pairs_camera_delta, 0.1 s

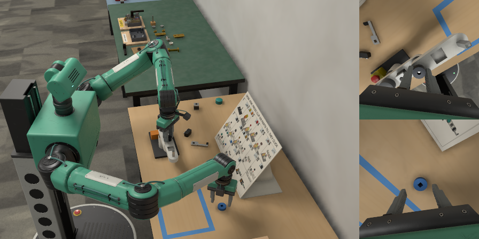R 171 338 1692, 1 80 60, 95 18 -26, 60. L -49 78 1838, 1 79 61, -55 51 -66, 28. Base. Camera 1325, -1 -80 -60

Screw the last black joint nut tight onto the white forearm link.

R: position x=+0 y=+0 z=+0 | L: position x=+0 y=+2 z=+2 rotation rx=+0.3 ry=+20.5 rz=+16.0 grip=-10 | base forward=+0 left=+0 turn_left=+0.0
